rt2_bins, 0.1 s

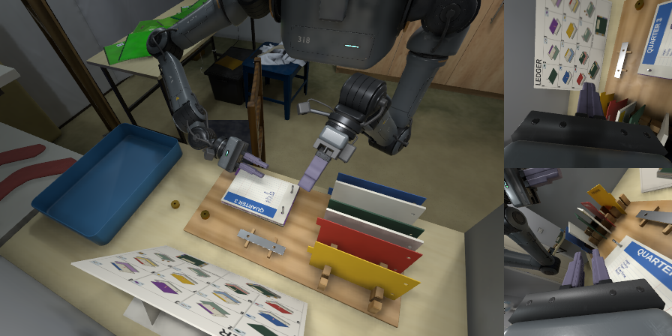R 408 -72 135, 7 98 -19, 73 -18 -66, 19. L 495 78 259, 72 -25 -65, -67 0 -74, 0. Base. Camera 817 141 704, -55 -33 -77, -43 90 -7

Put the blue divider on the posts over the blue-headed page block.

0 123 137 128 131 114 130 204 128 128 128 128 128 128 255 128 128 128
